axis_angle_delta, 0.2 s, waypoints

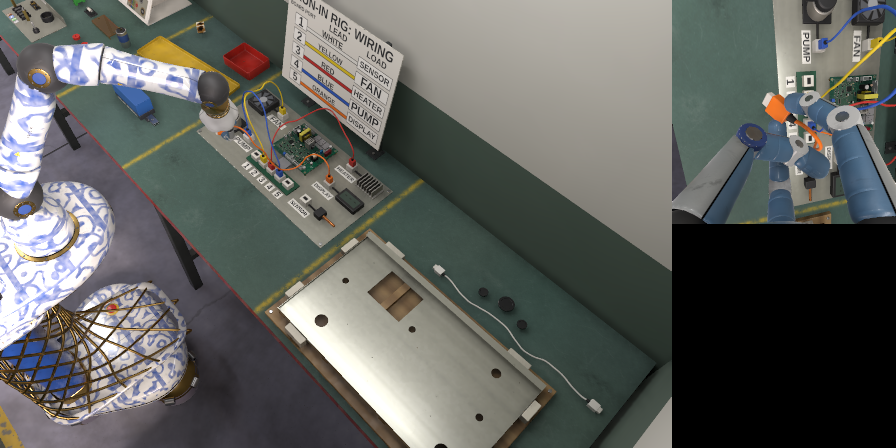R 548 -122 1050, 20 38 -91, 86 -51 -2, 23, tips 0 29 102, 15 1 147, -15 1 147. Base. Camera 88 -1070 2118, 37 41 -83, 74 -67 0

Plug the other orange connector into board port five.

position: 4.2 -6.2 4.0; rotation: -0.42 -0.87 0.24 18.1; gripper: 0.8; thumb: 0.0 0.0 0.0; index: -1.7 -0.1 -0.7; middle: 1.7 -0.2 -0.8
base: 0.0 0.0 0.0
